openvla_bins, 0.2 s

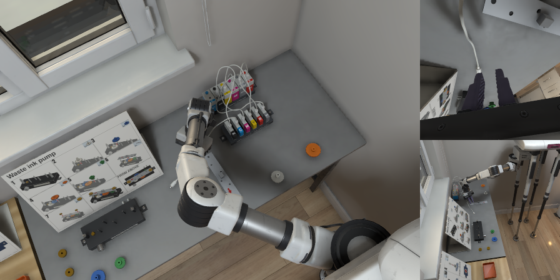R -67 74 1229, -16 74 65, 88 40 -24, 19. Base. Camera 1245, -8 -38 -92

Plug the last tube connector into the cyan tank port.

116 135 136 110 124 149 45 128 128 128
